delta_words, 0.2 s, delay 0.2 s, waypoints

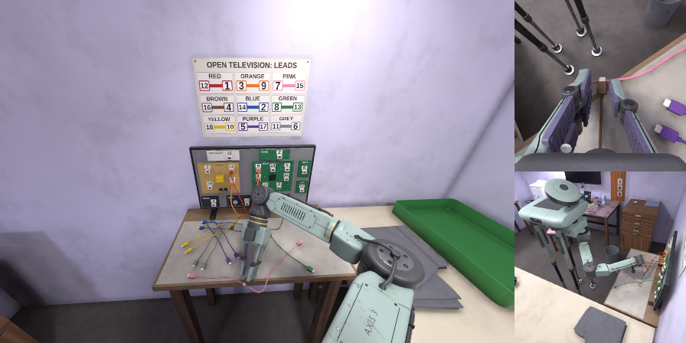R -31 533 344, -21 78 -59, -86 14 50, 22. Base. Head -3 27. Camera 571, 0 45 89, 100 0 0

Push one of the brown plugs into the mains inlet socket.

R left 1 down 12 near 1 tipaway 0 B500500500
